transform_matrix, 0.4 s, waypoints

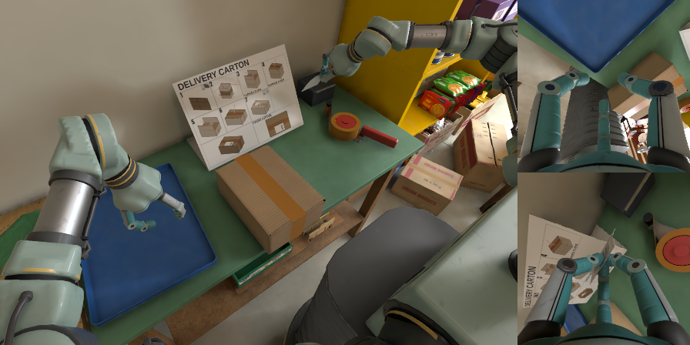R 673 -300 234, 65 -3 -75, -75 4 -66, 0, tips 0 -8 146, 5 2 144, -6 3 144. L 499 337 223, 0 -18 -98, 94 -32 6, 50, tips 0 32 147, 29 -16 147, -29 -16 147. Base. Camera 125 335 733, 52 -35 -78, -57 -82 -2
right matrix: -0.050 -0.754 0.655 0.673 -0.999 0.038 -0.033 -0.300 0.000 -0.656 -0.755 0.234; gripper: 0.000; thumb: 0.000 -0.008 0.146; index: 0.005 0.002 0.144; middle: -0.006 0.003 0.144
left matrix: 0.329 0.944 0.001 0.499 0.930 -0.323 -0.176 0.337 -0.166 0.059 -0.984 0.223; gripper: 0.050; thumb: 0.000 0.032 0.147; index: 0.029 -0.016 0.147; middle: -0.029 -0.016 0.147
base: 0.000 0.000 0.000

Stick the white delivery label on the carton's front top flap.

right matrix: -0.020 -0.745 0.667 0.596 -1.000 0.015 -0.014 -0.146 0.001 -0.667 -0.745 0.236; gripper: 0.020; thumb: 0.000 0.012 0.133; index: -0.019 -0.011 0.124; middle: 0.017 -0.010 0.126
left matrix: 0.329 0.944 0.000 0.499 0.930 -0.324 -0.175 0.337 -0.165 0.058 -0.985 0.223; gripper: 0.049
